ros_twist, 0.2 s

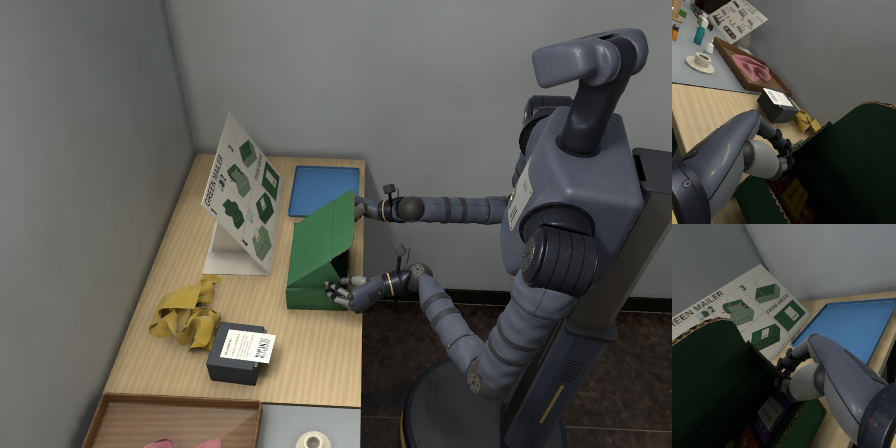R 555 -161 901, 72 56 -42, 61 -79 1, 2, tips 14 38 124, 24 56 127, 6 54 126, -10 43 56, -22 41 51. L 507 68 899, 94 -25 -25, -25 -97 0, 2, tips 14 -35 124, 24 -51 126, 7 -51 126, -10 -43 56, -22 -42 50. Base. Camera 296 906 1949, 17 -70 -69, -97 -24 1

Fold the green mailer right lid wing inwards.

right_twist: {linear: {x: 0.000, y: 0.000, z: 0.000}, angular: {x: 0.00, y: 0.00, z: 0.00}}
right_gripper: {position: 0.000}
right_thumb: {thumb_x: 0.000, thumb_y: -0.024, thumb_z: 0.009}
right_index: {index_x: 0.006, index_y: 0.019, index_z: 0.005}
right_middle: {middle_x: 0.003, middle_y: 0.014, middle_z: 0.005}
right_ring: {ring_x: 0.000, ring_y: 0.000, ring_z: 0.000}
right_little: {little_x: 0.000, little_y: 0.000, little_z: 0.000}
left_twist: {linear: {x: 0.001, y: 0.002, z: -0.003}, angular: {x: 0.00, y: 0.00, z: 0.00}}
left_gripper: {position: 0.000}
left_thumb: {thumb_x: 0.005, thumb_y: 0.000, thumb_z: 0.001}
left_index: {index_x: 0.000, index_y: 0.000, index_z: 0.000}
left_middle: {middle_x: -0.003, middle_y: 0.003, middle_z: -0.007}
left_ring: {ring_x: 0.000, ring_y: 0.000, ring_z: 0.000}
left_little: {little_x: 0.000, little_y: 0.000, little_z: 0.000}
cmd_vel: {linear: {x: 0.000, y: 0.000}, angular: {z: 0.00}}
